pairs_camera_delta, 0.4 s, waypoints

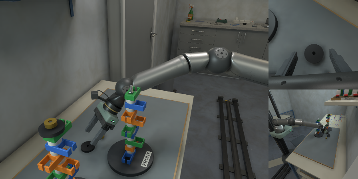R -163 174 737, -59 80 9, -45 -42 79, 70. Base. Camera 566, 2 -89 -46

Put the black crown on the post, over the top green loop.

position x=-16 y=+37 z=+10 rotation rx=+0.4 ry=+0.3 rz=+0.4 | base forward=+0 left=+0 turn_left=+0.0
